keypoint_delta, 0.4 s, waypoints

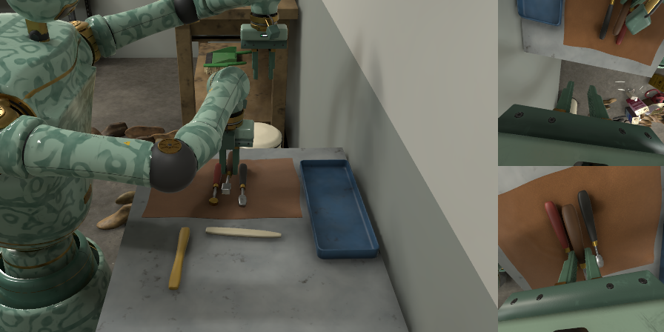R -44 642 989, 0 100 0, 100 0 -7, 16. L 37 486 1187, 0 100 -1, -100 0 1, 27. Base. Camera 704, 0 54 84, 100 0 0

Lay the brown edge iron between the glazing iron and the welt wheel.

R498541515516501500484500505 L500500500 B500500500
